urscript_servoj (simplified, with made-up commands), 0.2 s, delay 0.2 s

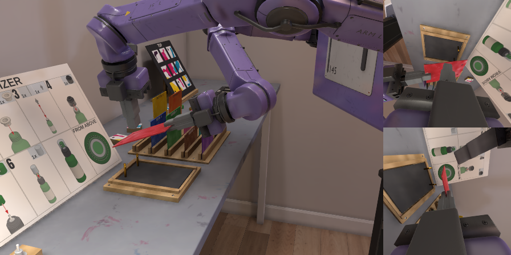R joints 98 16 61 117 -98 -136 92, 509 -83 1000, 85 -38 -36, 33 -15 93, 1. L joints 109 -3 52 47 -6 -88 125, 594 -35 1028, -13 -27 -96, 91 -42 0, 0. Torso joints 791. Base. Camera 553 752 1273, -11 -94 -32, -99 11 -1
right: servoj([1.7182, 0.2759, 1.0589, 2.0408, -1.7034, -2.3784, 1.5977])
right: rq_move(252)
left: servoj([1.9013, -0.0467, 0.9040, 0.8280, -0.0971, -1.5376, 2.1839])
left: rq_move(255)
set_torso([0.791])
set_base([0.000, 0.000, 0.0000])

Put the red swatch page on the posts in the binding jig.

right: servoj([1.7246, -0.0081, 0.8988, 1.8796, -1.5521, -2.4686, 1.8622])
right: rq_move(254)
left: servoj([1.9019, -0.0482, 0.9050, 0.8246, -0.0950, -1.5413, 2.1855])
set_torso([0.789])
set_base([0.000, 0.000, -0.0005])
